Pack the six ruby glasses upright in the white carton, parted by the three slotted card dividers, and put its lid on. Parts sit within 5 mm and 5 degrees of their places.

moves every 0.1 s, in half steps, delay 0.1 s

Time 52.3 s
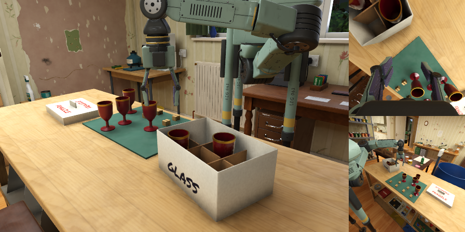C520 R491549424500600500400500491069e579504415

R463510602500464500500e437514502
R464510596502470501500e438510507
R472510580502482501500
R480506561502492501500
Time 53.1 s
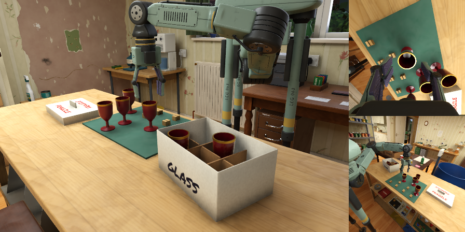C520 R480552456500600500408500462069e561505418

hold
hold
hold
R500520500
R501540498500498500500
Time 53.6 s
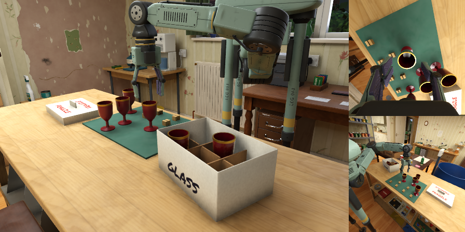C520 R480552456500600500408500462069e561505418

R501544498
R500536500500500500495
R500524500
R502516501
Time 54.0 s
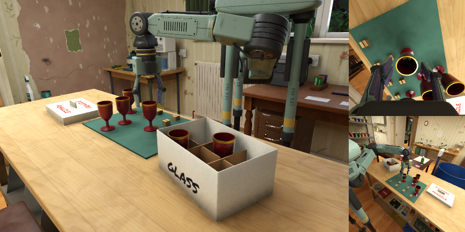C520 R480560456500600500408500461069e561509416

R500508500
hold
hold
R500500500500500500483
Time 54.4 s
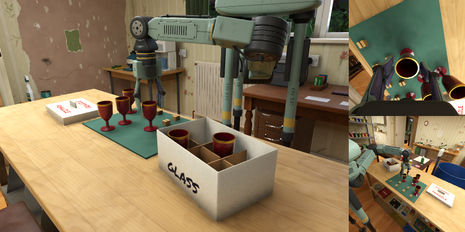C520 R480562456500600500408500461064e561510416

hold
hold
hold
hold
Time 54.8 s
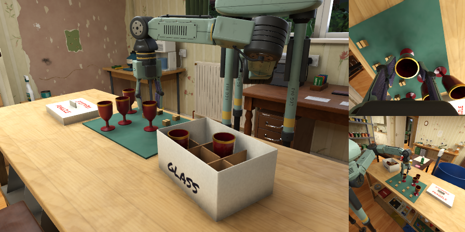C520 R480562456500600500408500461050e561510416

hold
hold
R500500500500500500495
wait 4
R501466498e502480508
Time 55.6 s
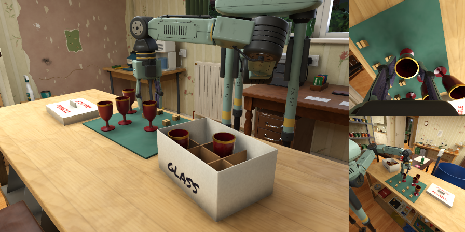C520 R480562456500600500408500461050e561510416

R503432495e506466513
R514422471500498500500e521468509
R525430443500494500500
R532440421501484498500
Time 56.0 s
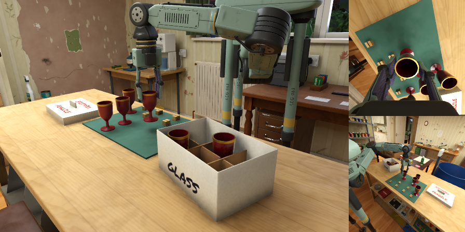C520 R482549451500600500408500460050e566504417

R537450414499476497500
R539458411498472499500
R540464412498470499500
R541470407500470500500e548488503
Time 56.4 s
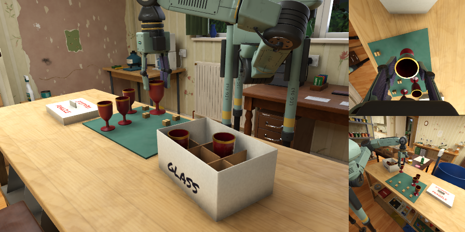C520 R489540435500600500415500447050e574502417

R540474405500470500500
R539482406498470499500
R540486405498470499500
R543490404498470499500
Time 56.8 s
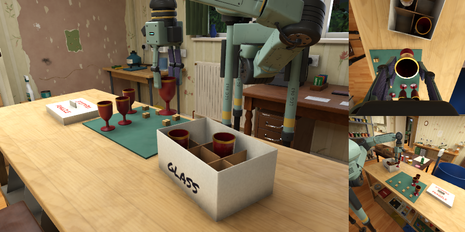C520 R498534415500600501429501429050e584501417

R542494406497470501500e528498501
R541496403497468501500e522498502
R541498403500468500500e514502500
R541500403498470499500e506502499
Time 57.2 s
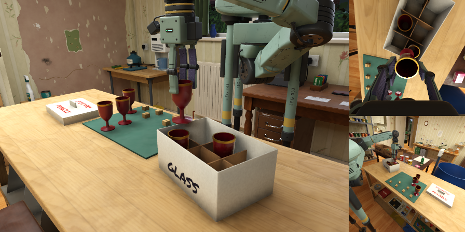C520 R507532394500600500448500415050e589502417

R540500405498472499500
R541500403498472499500
R540500409497474501500
R535500420497482501500
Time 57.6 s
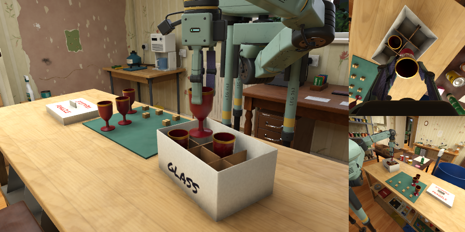C520 R517532373500600501468501405050e589503416

R528500435
R517502456498498499500
R508500477
R501498491
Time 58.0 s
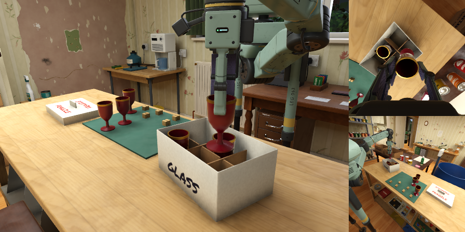C520 R524532358500600501477501403050e585505415

hold
R498500499
hold
hold
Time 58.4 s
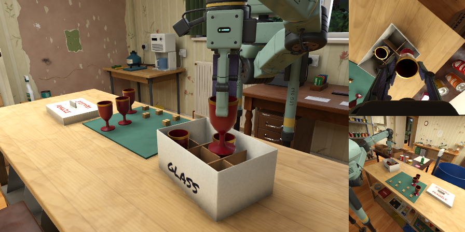C520 R524532357500600500476500403050e585505415

hold
R500534500e517510496
R498572499e530524491
R499594497
R500594500
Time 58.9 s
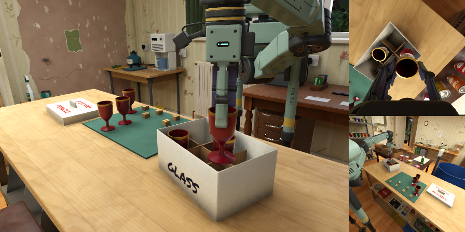C520 R524542357501600500476500403050e589510413

R501580503
R499558502
R500540500
R500534500e508510498
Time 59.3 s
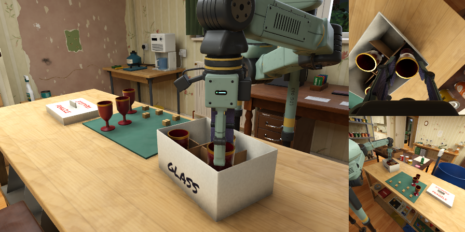C520 R524557357500600500476500403050e593516411

R500524500
R502514501
hold
hold
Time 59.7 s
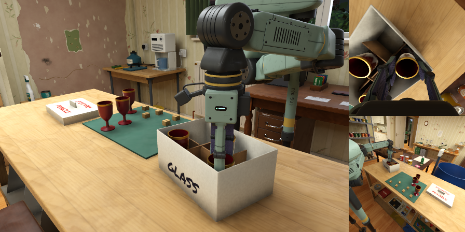C520 R524563357500600500476500403050e595518411

hold
R500502500502502501510
R500496500502502501508
R500466500500500500500
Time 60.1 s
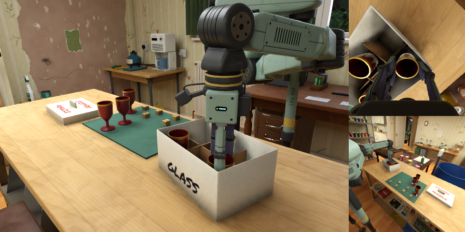C520 R524563357500600500476500403052e595518411

R494436506500500500512
R474434533500502500500
R452450559500508500500e480468509
R439474575498520499500e481476507
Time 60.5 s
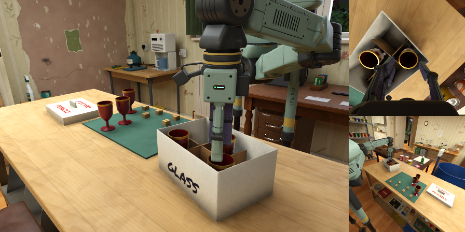C520 R521552360499600500475500403063e592514412

R436488580500530500500e479488503
R435498582500534500500e474496500
R437500578500536500500e469496499
R436502580502538501500
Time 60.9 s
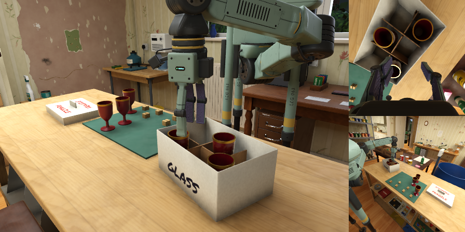C520 R508549377500600500457500410069e588510413

R437502578502536501500
R437504578501536498500
R436504580501538498500e450498503
R434502579502538501500e449498505
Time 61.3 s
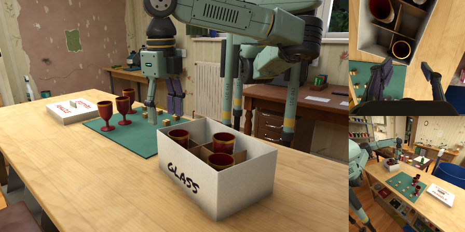C520 R494549394500600500434500425069e579511412

R436502580502538501500e448500507
R437504578502536501500e442502508
R438502577500536500500e440502511
R437502578500536500500e438504515
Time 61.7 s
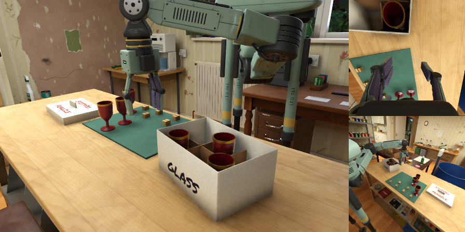C520 R480550411500600500415500447069e567510414

R435502582502536501500e433504519
R437504578502536501500e434504521
R437504578499538502500e433504526
R437504578499536502500e433504530
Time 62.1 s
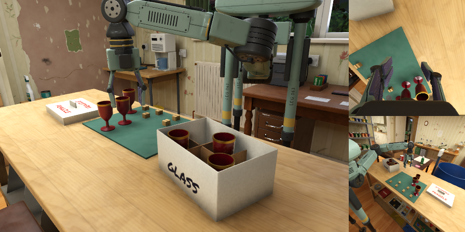C520 R466550428501600501404501472069e552511418

R436502580502536501500e429506535
R436502580502534501500e429506540
R436504580499532502500e428504544
R443502570499522502500e438502544
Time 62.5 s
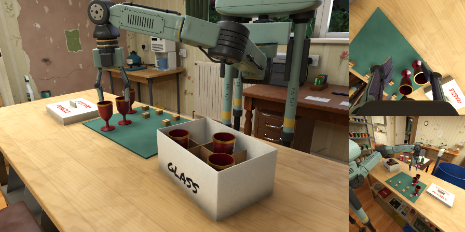C520 R452551446501600501400501499069e537512426

R453502558e451502539
R471502538
R484500521
R493498507
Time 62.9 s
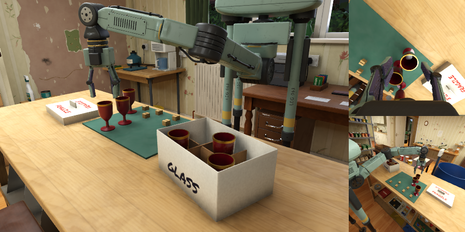C520 R441552458500600500400500509069e526513434

R498500503
R500500500500502500500
R500500500
hold
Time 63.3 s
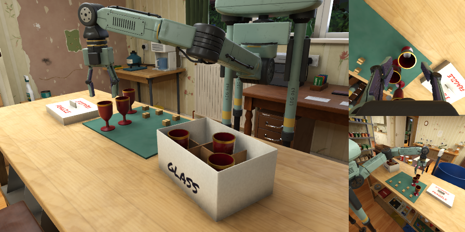C520 R441552459500600500400500509069e525513435

hold
hold
R500522500
R498542499
R498546499
